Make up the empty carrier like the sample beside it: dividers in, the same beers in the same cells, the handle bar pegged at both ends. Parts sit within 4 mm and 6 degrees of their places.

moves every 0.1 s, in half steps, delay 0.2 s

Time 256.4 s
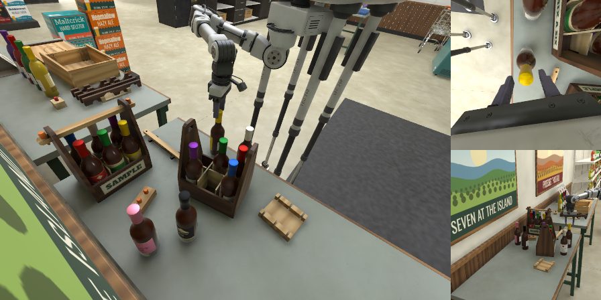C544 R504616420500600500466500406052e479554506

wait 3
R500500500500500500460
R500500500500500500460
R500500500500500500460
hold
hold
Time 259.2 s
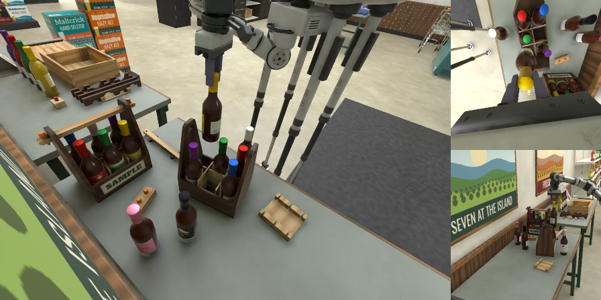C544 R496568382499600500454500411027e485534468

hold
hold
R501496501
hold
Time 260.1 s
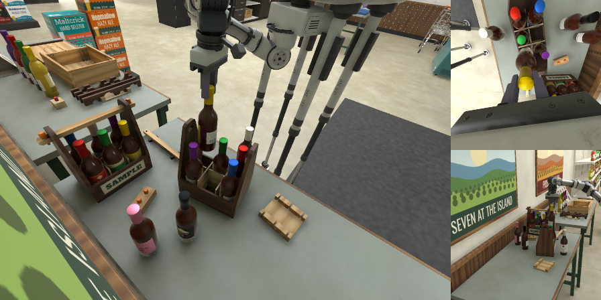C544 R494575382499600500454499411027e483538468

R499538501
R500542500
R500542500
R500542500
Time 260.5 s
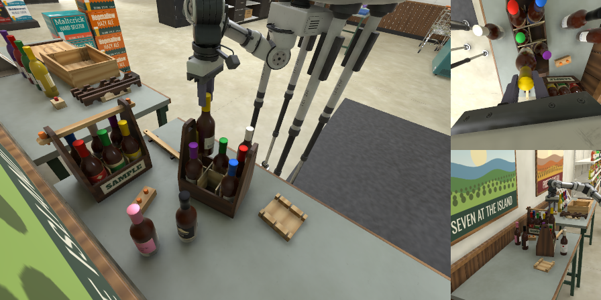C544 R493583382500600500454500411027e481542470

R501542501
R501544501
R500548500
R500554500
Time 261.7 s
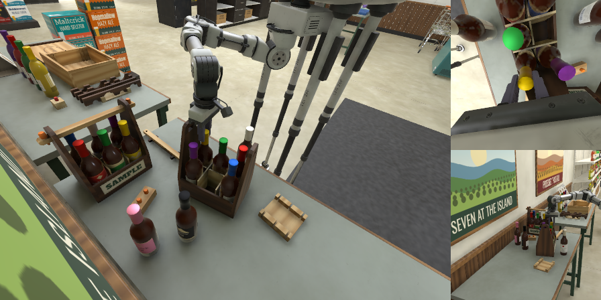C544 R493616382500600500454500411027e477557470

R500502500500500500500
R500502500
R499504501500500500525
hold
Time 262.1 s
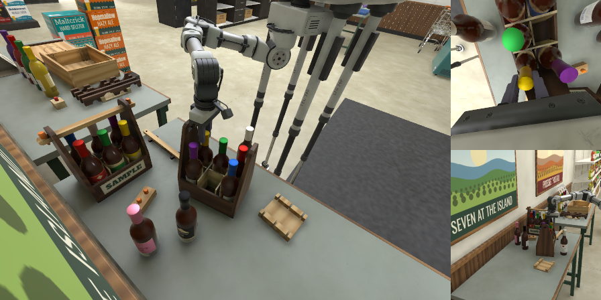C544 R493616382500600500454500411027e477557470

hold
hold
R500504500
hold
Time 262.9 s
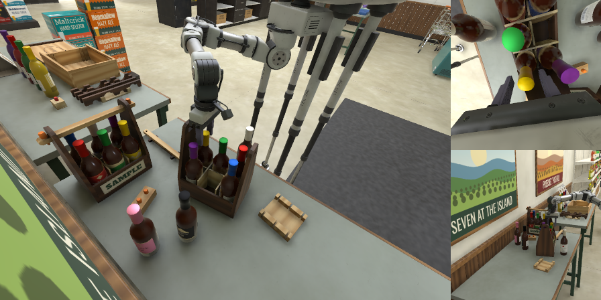C544 R493617382500600500454500411052e477557470

R504448501
R513428504500496500500
R536422511500492500500
R562426521500490500500
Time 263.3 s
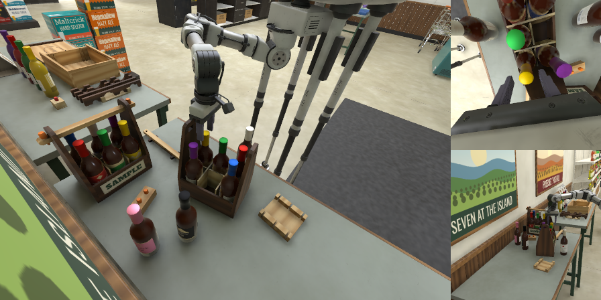C544 R493609383500600500455500411052e477554471

R585440528500488500500
R601460532500486500500
R609486534501488499500
R609510534
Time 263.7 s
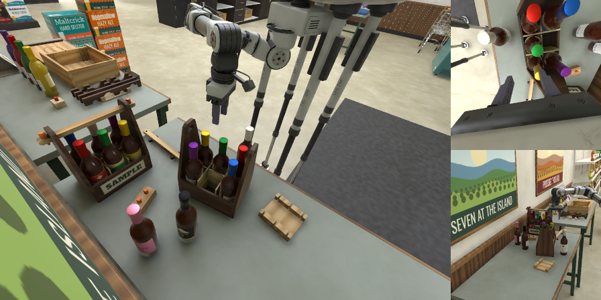C544 R509595388499600499463499407052e480545472

R596532530500496500500
R578550524500498500500
R552556517
R527552508
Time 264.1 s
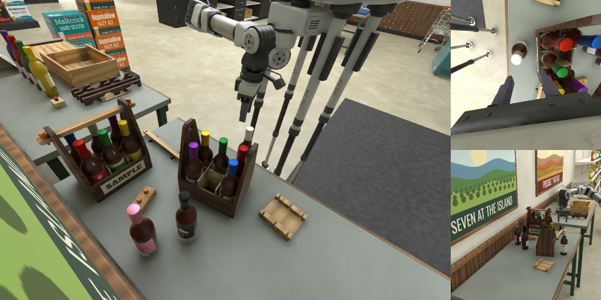C544 R529600394499600499466499406052e481544469

R509536502
R501518501
hold
hold
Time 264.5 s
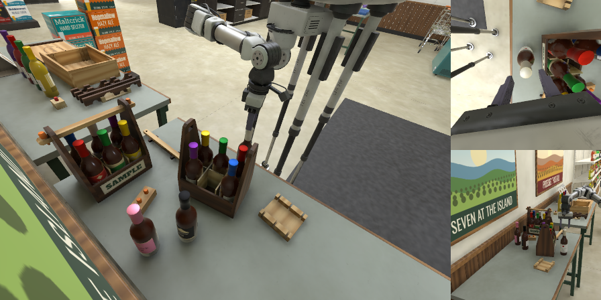C544 R532608395500600500466500406052e480547468

hold
hold
hold
R499500499
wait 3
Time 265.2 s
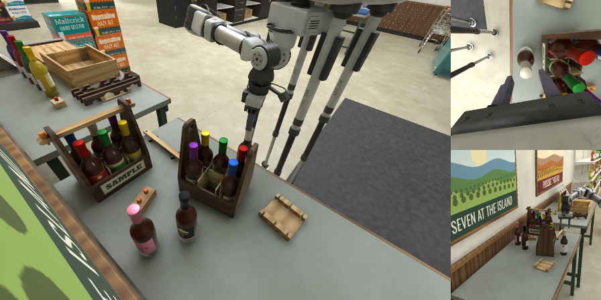C544 R532608395500600500466500406052e480547468

R500512500
R500526500
R500538500
R500540500
R500536500
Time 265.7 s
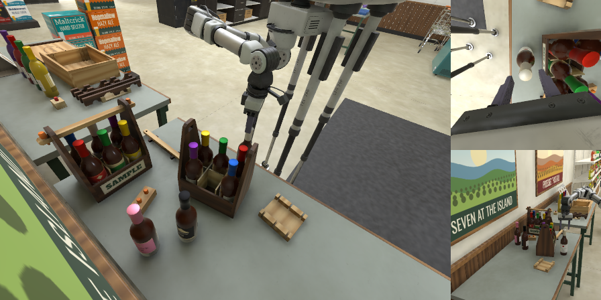C544 R532612395500600500466500406052e479549467

R500526500
R500514500
hold
hold
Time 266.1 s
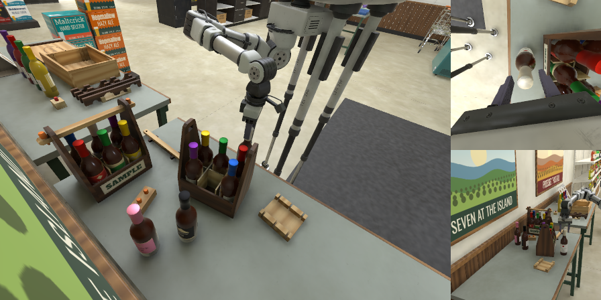C544 R532618395500600500466500406052e479551467

hold
R500500500500500500460
R500500500500500500460
R500500500500500500460
hold
R500500500500500500460
R500500500500500500468
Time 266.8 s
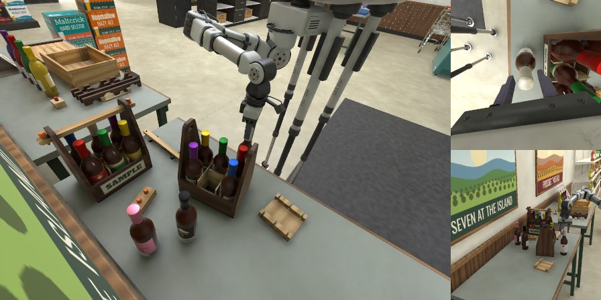C544 R532618395500600500466500406033e479551467

hold
hold
R500488500
R500468500
R499438499
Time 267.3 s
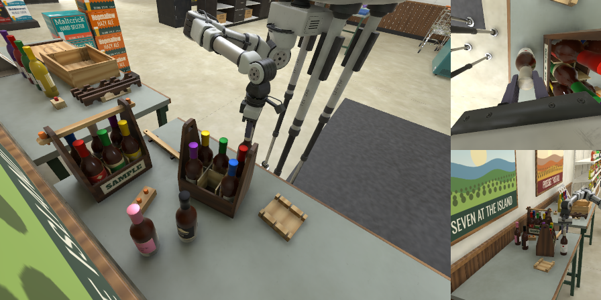C544 R532618395500600500466500406027e479551467

R499404499500502500500
R497382494
R495372490497504500500
R491370483497506500500
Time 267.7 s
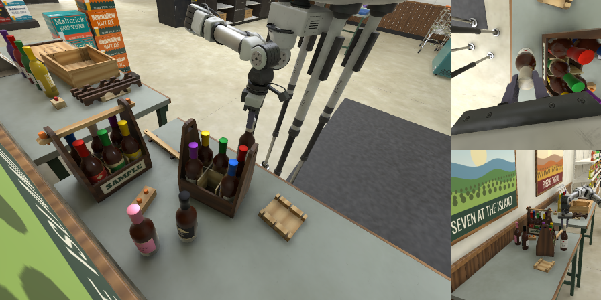C544 R532601395500600501465501406027e481544468

R486368479497508500500
R480372471499508501500
R474376463499506501500
R466386454500506500500
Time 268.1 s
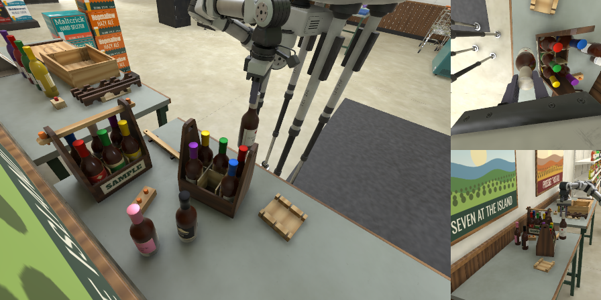C544 R529575391500600500461500408027e486533467

R456398444499506499500
R444416434497506500500
R434438421497506500500
R428466416499506501500
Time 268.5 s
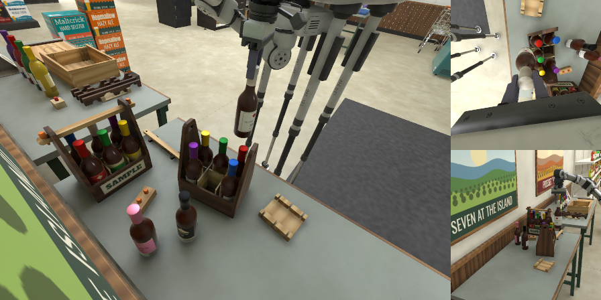C544 R520554380500600500457500410027e492526459

R422496413
R428528424
R440556444
R459580465
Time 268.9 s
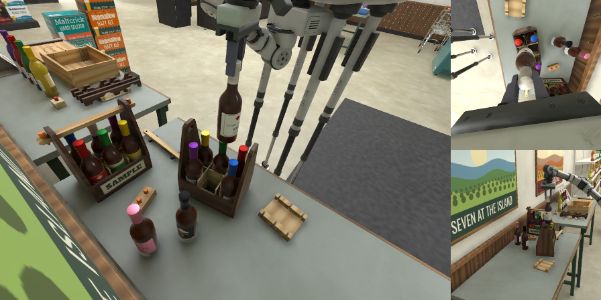C544 R507551365499600500455500411027e497527448

R478594486
R493590499
R500570503
R501540501
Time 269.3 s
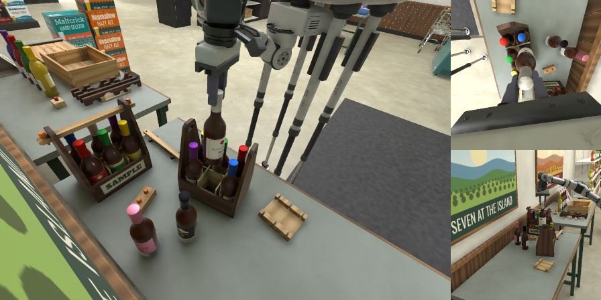C544 R500570359499600499455499411027e493537445

R501516501
hold
hold
hold
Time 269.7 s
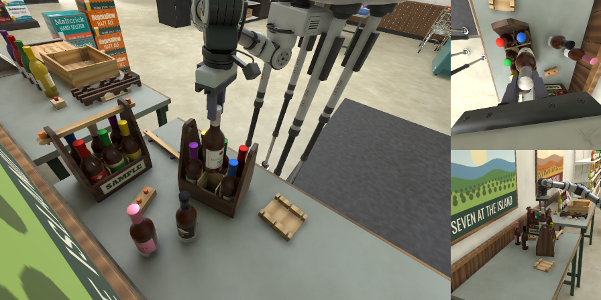C544 R500576359500600500455499411027e491539445

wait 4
R501506501
R501520501
R499534501
R499540501
R500544500500502500500
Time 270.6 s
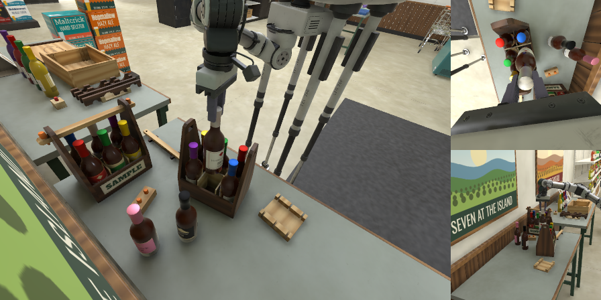C544 R500578359499600499455499411027e490541446

R500544500
R500542500
R501544501
R501546501
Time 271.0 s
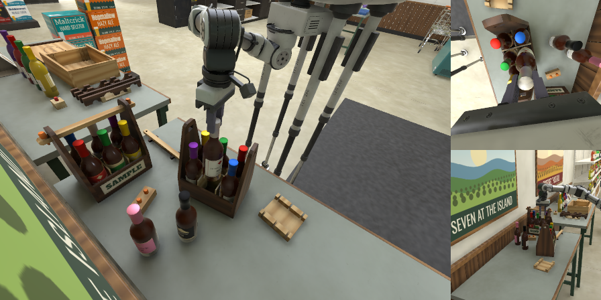C544 R500588359499600499454499411027e488545447

R500552500
R500558500
R499564501
R499566501
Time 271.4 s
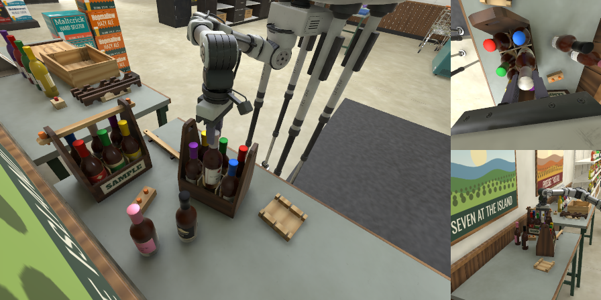C544 R500599359499600499454499411027e486550447

R501564501
R501550501
R501534501
R500514500
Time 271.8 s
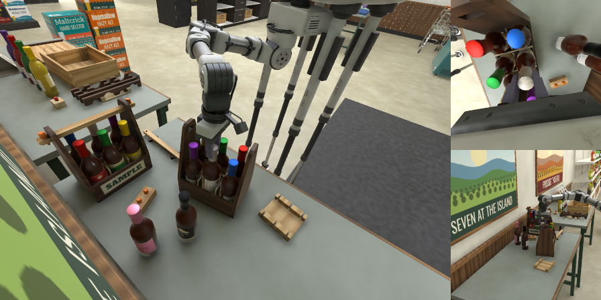C544 R500613359500600499454499411027e484557447

hold
hold
R500504500500500500519
hold
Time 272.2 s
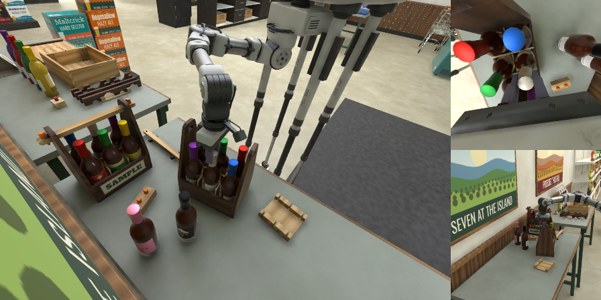C544 R500616359500600499454499411027e484558447

hold
R500502500
hold
hold
R500488500
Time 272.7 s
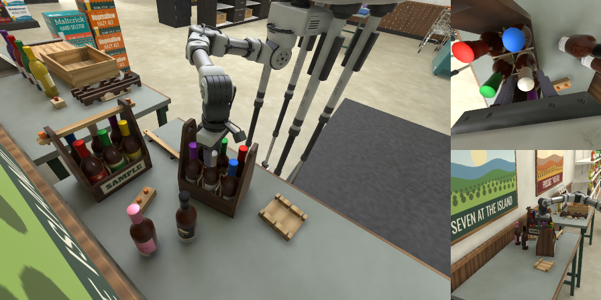C544 R500616359500600499454499411046e484558447

R500466500
R495440506
R485418516
R468412536
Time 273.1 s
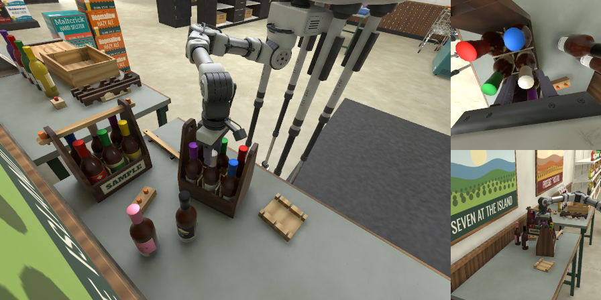C544 R500613359500600499454499411046e484556447

R448418558
R429436579
R420456592500502500500
R417482598500504500500
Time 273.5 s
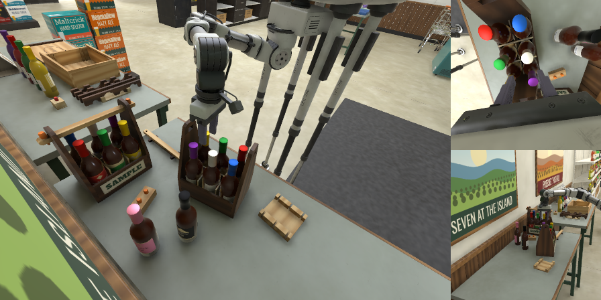C544 R492595367499600499454499411046e482547458

R416504602500506500500
R415526601501506499500
R415542598501508499500
R419556593501508501500
